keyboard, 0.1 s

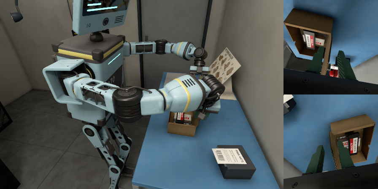R 256 492 571, 7 95 32, -97 -2 25, 30. L 335 503 883, -15 81 -56, 97 1 -25, 30. Base. Camera 672, -2 53 85, 100 4 0

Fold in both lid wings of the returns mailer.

R> x30 L> x30
